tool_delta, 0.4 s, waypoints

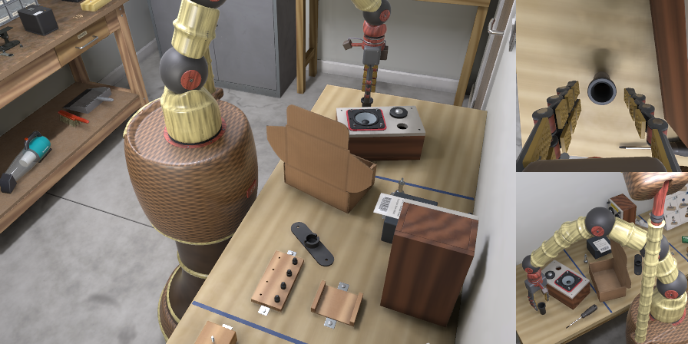R 316 839 1329, 0 100 -1, -25 -1 -97, 59. Base. Camera 935, -5 66 75, 100 7 0

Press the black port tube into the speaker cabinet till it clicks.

R501500513500500500500 B500500500
